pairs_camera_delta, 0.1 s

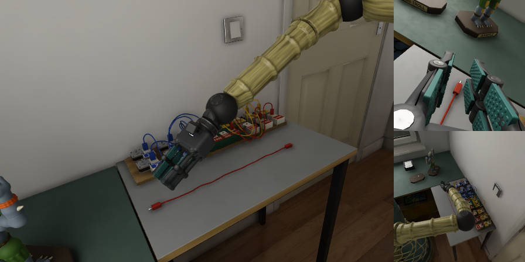R -75 114 582, -62 75 -22, -68 -37 63, 25. Base. Camera 1174, -11 -88 -46

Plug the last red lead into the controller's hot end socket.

position x=-12 y=+20 z=+5 rotation rx=-5.6 ry=+4.3 rz=+6.2 grip=+1 | base forward=+0 left=+0 turn_left=+0.0
